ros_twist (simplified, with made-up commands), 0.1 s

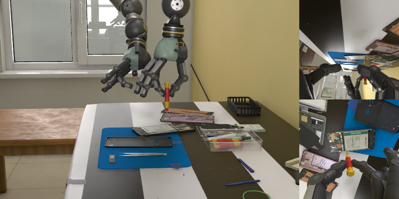R 424 114 806, -9 -4 -100, -95 -31 10, 6, tips 0 -13 144, 23 78 145, 0 10 146, -23 78 145. L 348 263 786, 0 -71 -70, 100 0 0, 29, tips 0 25 129, 23 -102 129, 0 -22 131, -23 -103 129. Base. Camera 307 -1061 1051, 6 97 -22, 100 -6 0

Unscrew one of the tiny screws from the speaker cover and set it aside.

right_twist: {linear: {x: 0.007, y: -0.007, z: -0.004}, angular: {x: 0.00, y: 0.00, z: 0.00}}
right_gripper: {position: 0.000}
right_thumb: {thumb_x: 0.000, thumb_y: 0.000, thumb_z: 0.000}
right_index: {index_x: 0.000, index_y: 0.000, index_z: 0.000}
right_middle: {middle_x: 0.000, middle_y: 0.000, middle_z: 0.000}
right_ring: {ring_x: 0.000, ring_y: 0.000, ring_z: 0.000}
left_twist: {linear: {x: 0.000, y: 0.000, z: 0.000}, angular: {x: 0.00, y: 0.00, z: 0.00}}
left_gripper: {position: 0.029}
left_thumb: {thumb_x: 0.000, thumb_y: 0.000, thumb_z: 0.000}
left_index: {index_x: 0.000, index_y: 0.000, index_z: 0.000}
left_middle: {middle_x: 0.000, middle_y: 0.000, middle_z: 0.000}
left_ring: {ring_x: 0.000, ring_y: 0.000, ring_z: 0.000}
cmd_vel: {linear: {x: 0.000, y: 0.000}, angular: {z: 0.00}}
